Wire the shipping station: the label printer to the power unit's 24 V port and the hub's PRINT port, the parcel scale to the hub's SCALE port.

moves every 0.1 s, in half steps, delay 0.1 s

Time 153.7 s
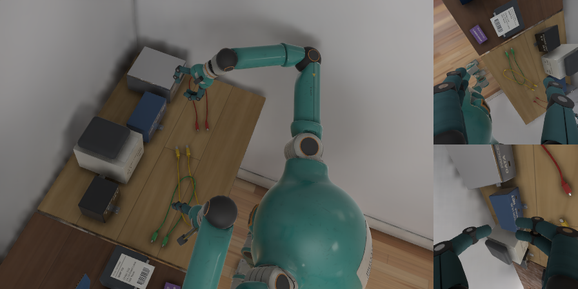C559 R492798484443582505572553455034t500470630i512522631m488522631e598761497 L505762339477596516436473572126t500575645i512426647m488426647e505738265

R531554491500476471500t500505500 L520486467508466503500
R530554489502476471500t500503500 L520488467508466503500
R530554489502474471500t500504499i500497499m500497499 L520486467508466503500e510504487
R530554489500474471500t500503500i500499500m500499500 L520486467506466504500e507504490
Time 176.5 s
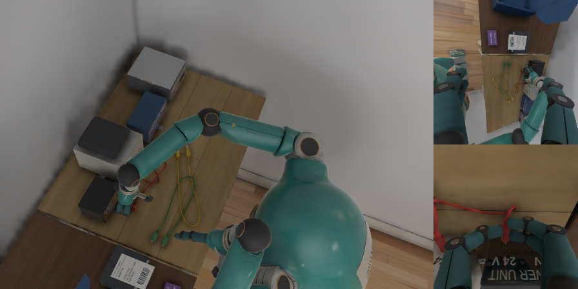C559 R451840388491600502474500403005t500488628i512510629m488511630e515771432 L513756325464593512412462530126t500575645i512426647m488426647e510740258

R488496508498502490500
R489498505497500493500
R491500504
R491500504
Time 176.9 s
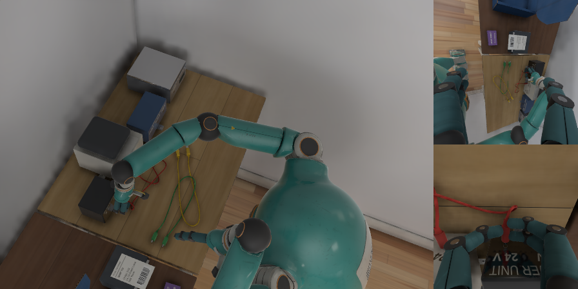C559 R449840389496600501474500404005t500488628i512510629m488511630e514773429 L513756325464593512412462530126t500575645i512426647m488426647e510740258

R490500502
R490500502
R491500504
R487500506
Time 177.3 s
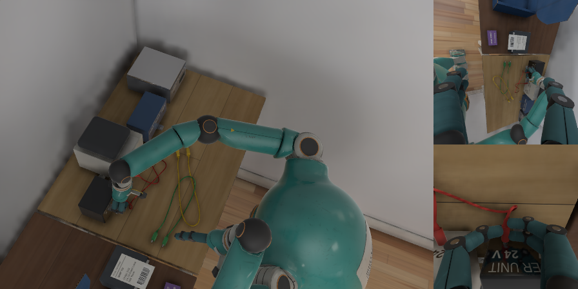C559 R448840390497600501474500404005t500488628i512510630m488511630e514774427 L513756325464593512412462530126t500575645i512426647m488426647e510740258

R483500506
R479498507
R478498510
hold
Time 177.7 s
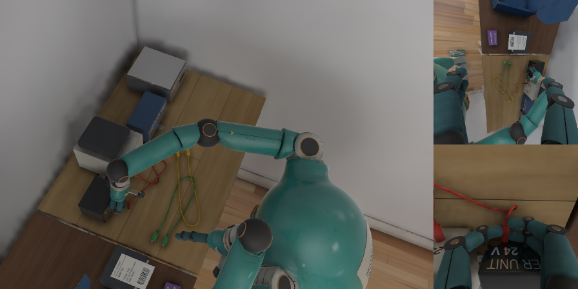C559 R446840390497600501474500404005t500488628i512510630m488510630e514776425 L513756325464593512412462530126t500575645i512426647m488426647e510740258

R485500507
hold
hold
R495500502
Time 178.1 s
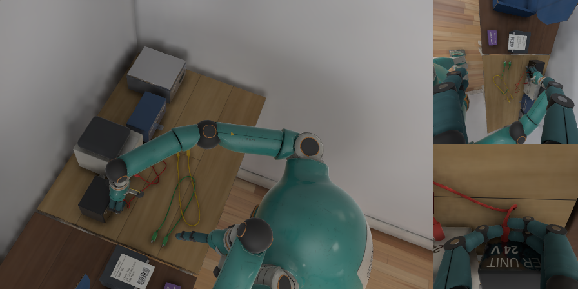C559 R446840390497600501474500403005t500488628i512510630m488510630e513776424 L513756325464593512412462530126t500575645i512426647m488426647e510740258

R502500499
R502500499500500500500
hold
hold
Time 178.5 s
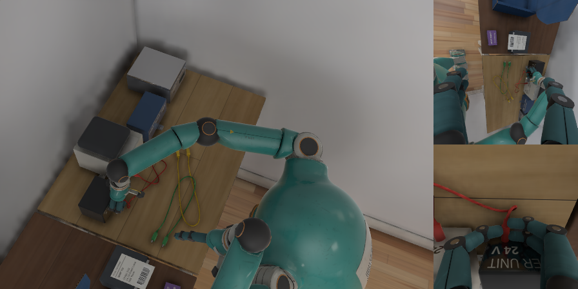C559 R446840390496600501474500404005t500488628i512510630m488510630e514775426 L512756325464593512412462530126t500575645i512426647m488426647e510740258

hold
Rt500508495i500495497m500494496
Rt500498500i500504500m500503499
Rt500491503i500510501m500509501
Rt500490501i500510501m500510501
Rt500491501i500508501m500508501
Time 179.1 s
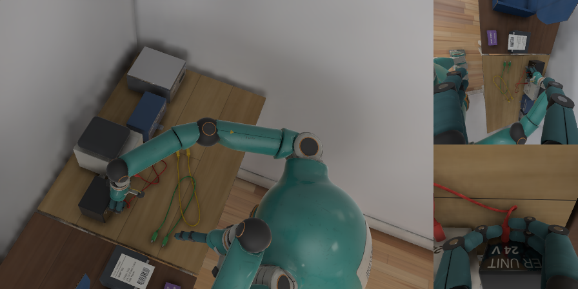C559 R446840390496600501474500404011t500485629i512513630m488513630e514775426 L513756325464593512412462530126t500575645i512426647m488426647e510740258

Rt500497499m500504500
Ri500501500m500501500
hold
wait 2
R507484497t500496500i500504500m500504500
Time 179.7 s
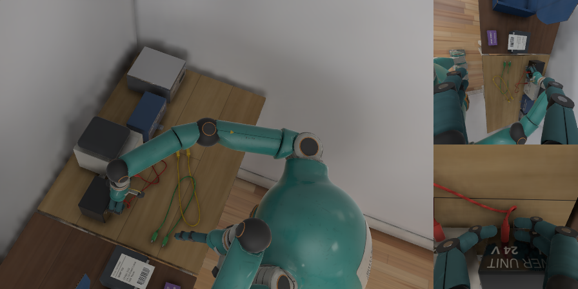C559 R446840390497600501474500404026t500478629i512521631m488521631e514775425 L513756325464593512412462530126t500575645i512426647m488426647e510740258

R517466494t500493501i500507500m500507500e503468512
R527452492
R533450490t500496500
R531456491
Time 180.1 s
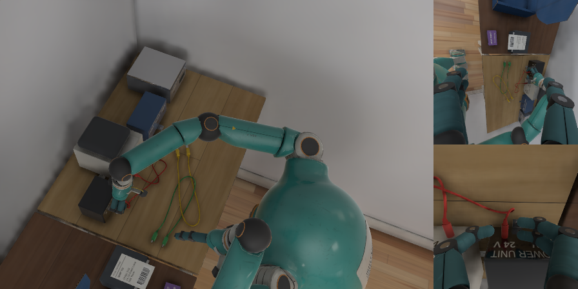C559 R449834389496600501474500403036t500473630i512526631m488526631e515770428 L513756325464593512412462530126t500575645i512426647m488426647e511739258

R523468492499500498500
R511484495
R504494498
hold
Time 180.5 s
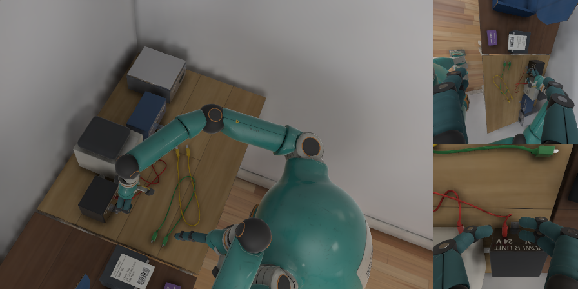C559 R454826387496600501474500403040t500471629i512528631m488528631e516765432 L513756325464593512412462530126t500575645i512426647m488426647e511740258

hold
hold
Rt500495506i500506505m500506505
Rt500483514i500520514m500520514
Rt500469517i500536516m500536516
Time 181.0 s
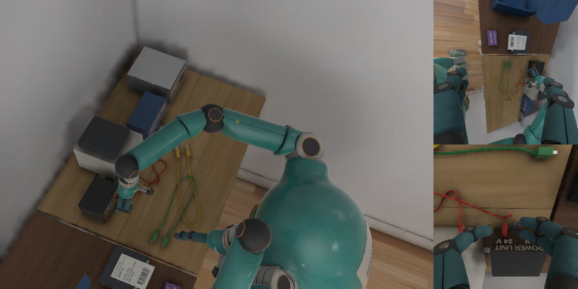C559 R454826387497600501474500403045t500468633i512531634m488531634e516765432 L513756325464593512412462530126t500575645i512426647m488426647e511740258

Rt500464511i500539510m500538510
hold
Rt500484498i500512499m500512499
Rt500492498
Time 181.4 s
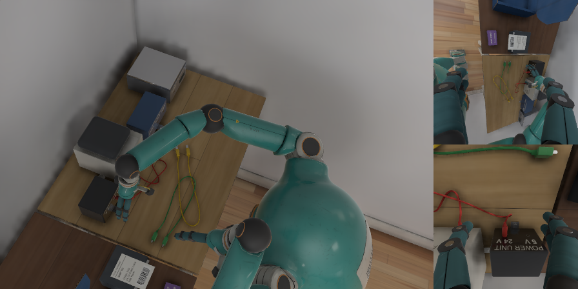C559 R454826387497600501474500403124t500431647i512573647m488572647e516765432 L513756325464593512412462530126t500575645i512426647m488426647e511740258

hold
R502500499500498500500t500503500i500496500m500496500
R515502489505484502500t500513500i500488500m500488500
R529504476511470504500
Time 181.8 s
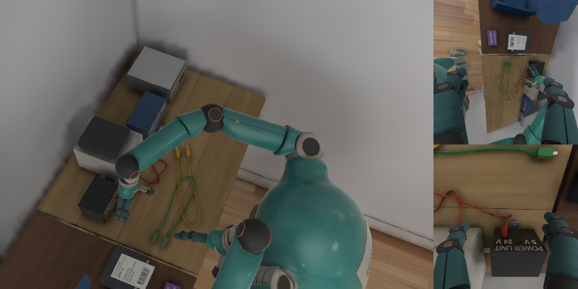C559 R455826387497600501476500403126t500428646i512571647m488571647e516765432 L513756325464593512412462530126t500575645i512426647m488426647e511740258

R542504466514456507500t500510499i500490499m500489499e506478499
R548504461514448507500t500507499i500490499m500489499e506472495
R551506457516444506500t500505500i500489500m500489500
R553506457517444508500t500505500i500488500m500488500
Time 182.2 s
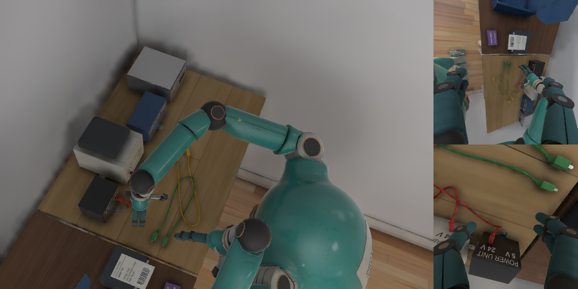C559 R464827380490599509510510401097t500441645i512556646m488555646e517761431 L513756325464593512412462530126t500575645i512426647m488426647e511740258

R553506457517446508500t500506500i500487500m500487500
R552504459516446506500t500508500i500488500m500488500
R552506459516446506500t500508500i500488500m500488500
R552506459516444506500t500509500i500488500m500488500e505480478
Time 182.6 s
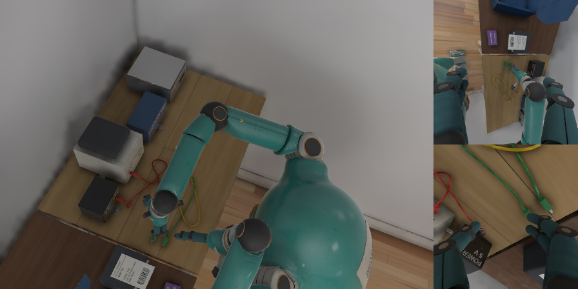C559 R475828370479597515548524416076t500449645i512542647m488541646e518757428 L513756325464593512412462530126t500575645i512426647m488426647e511740258

R554506458516444506500t500509500i500488500m500488500e506480473
R554508458517446508500t500509500i500488500m500488500e504486474
R547510464515448509500t500510500i500488500m500488500e504486474
R541516469512450508500t500512500i500488500m500488500
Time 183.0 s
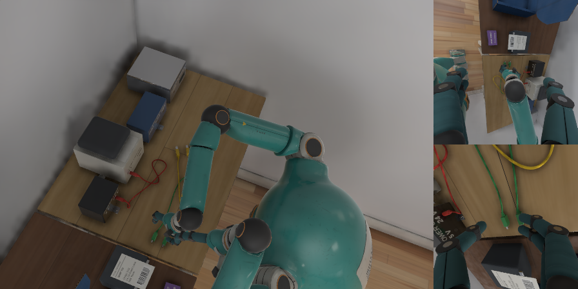C559 R486830361467593516576536446051t500459646i512528647m488527647e519753423 L513756325464593512412462530126t500575645i512426647m488426647e510740258

R525528482509462505500t500512500i500490500m500494500
R510532493504476505500t500512500i500495500m500495500
R502522499501488502500t500512500i500496500m500496500
Rt500506500i500499500m500499500
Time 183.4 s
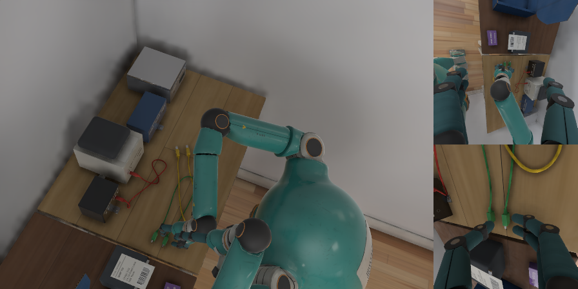C559 R490834358459591512585542468030t500472646i512518647m488519647e519753420 L513756325464593512412462530126t500575645i512426647m488426647e511740258

Rt500505498i500493498m500494498
Rt500503500i500499500m500499500
Rt500505499i500497499m500497499
Rt500511497i500493498m500493498
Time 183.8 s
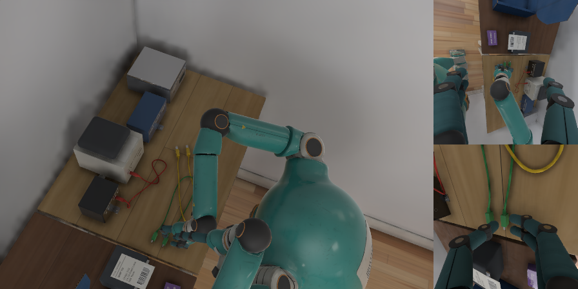C559 R490836358459591511585542469017t500480645i512514646m488515646e518754420 L513756325464593512412462530126t500575645i512426647m488426647e511740258

Rt500502501i500502501m500501501
Rt500502500i500499500m500499500
R500502500t500496502i500505502m500505502
R496512500500498500500t500498501i500503501m500503501
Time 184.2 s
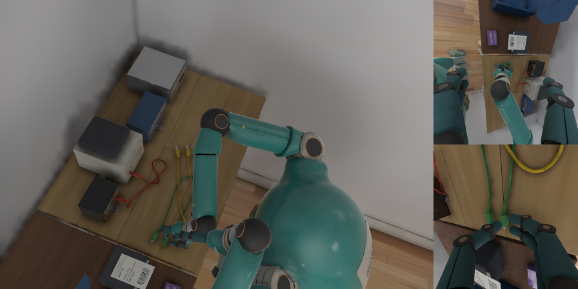C559 R490836358459591511585542469011t500485645i512513646m488513646e518754420 L513756325464593512412462530126t500575645i512426647m488426647e511740258

R491524500500496500500
R493526499
R497520499
R495512502
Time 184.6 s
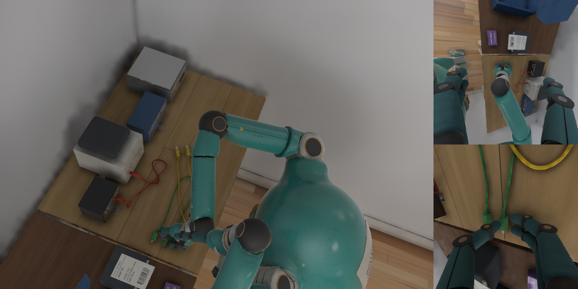C559 R489840358459591510586542471015t500483646i512516647m488516647e517757420 L513756325464593512412462530126t500575645i512426647m488426647e511740258

R489506505
R485506507498500496500
R485506505497500493500
R488506503497500488500
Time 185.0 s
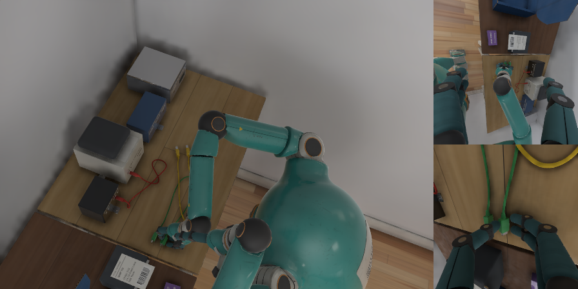C559 R487841358460591510586541471016t500482646i512516647m488516647e517758421 L513756325464593512412462530126t500575645i512426647m488426647e511740258

R491506504495500485500
R491506504494500481500t500502499i500501500
R490506502493500479500
R492508501491500475500e496520515
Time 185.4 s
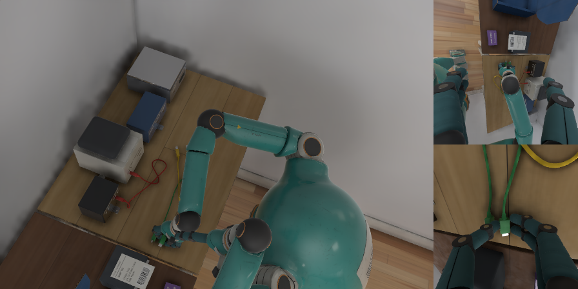C559 R485842359472596506591529469016t500482646i512515646m488516647e516761424 L513756325464593512412462530126t500575645i512426647m488426647e511740258

R492508501490500472500i500502501e496524515
R492510501489500470500t500502500i500502501e494534516
R493512503489500470500e493536508
R496510502493500479500t500508497i500496499m500494498
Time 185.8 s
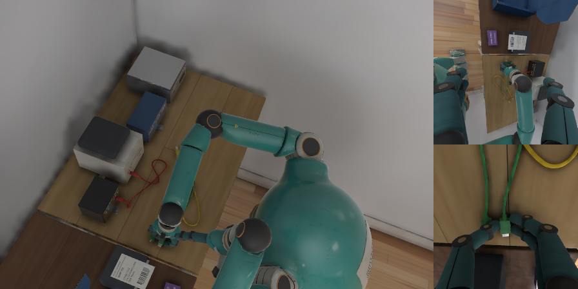C559 R484842359492600499594507467016t500482646i512515646m488515646e515766427 L513756325464593512412462530126t500575645i512426647m488426647e511740258

Rt500516493i500489496m500487495
Rt500522489i500482493m500482492
hold
R500508500m500484493
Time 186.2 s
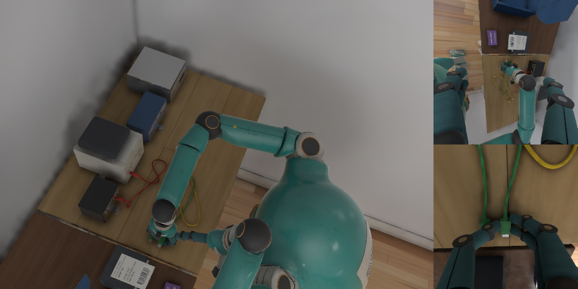C559 R483843359499600497595500467012t500485644i512514645m488514646e515769427 L513756325464593512412462530126t500575645i512426647m488426647e511739258

Ri500484494
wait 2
R500490500500504500500
R500470504500510500500
R497458523497526499500t500518492i500486494m500486494
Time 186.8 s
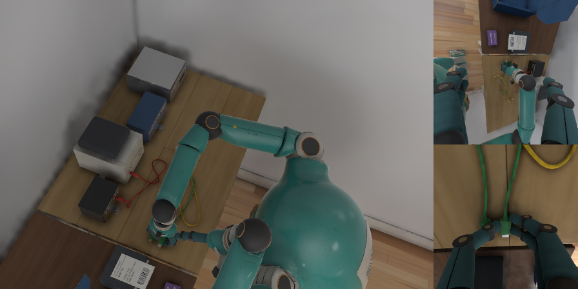C559 R484843359499600497594500467011t500485644i512514645m488514646e515769427 L513756325464593512412462530126t500575645i512426647m488426647e511739258

R494456546497542497500t500513495i500489496m500489496
R491464572498552496500
R490472590498558496500e523474571
R490476599498560496500t500514494e530472576
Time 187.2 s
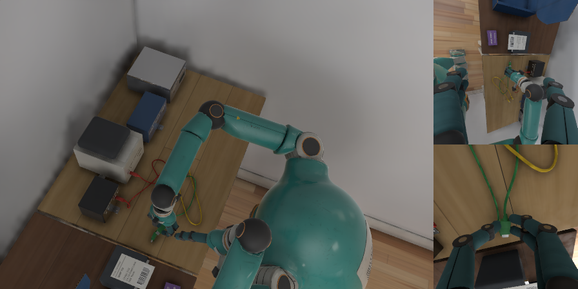C559 R482833369499600496581498441012t500484645i512514646m488514646e517764436 L513756325464593512412462530126t500575645i512426647m488426647e511739258

R489478602498560496500e533476573
R488482600499558498500
R487488602499556498500
R487492602498550496500
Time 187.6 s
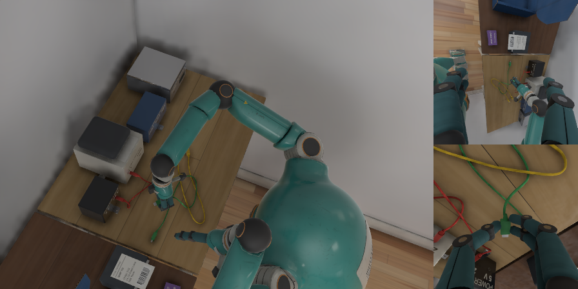C559 R480829391499600495547496412012t500484645i512514646m488513646e525759453 L513756325464593512412462530126t500575645i512426647m488426647e510740258

R489498602498546496500
R489502602499546498500e541498556
R488504600498544501500e537500549
R484506591498542501500e531506541
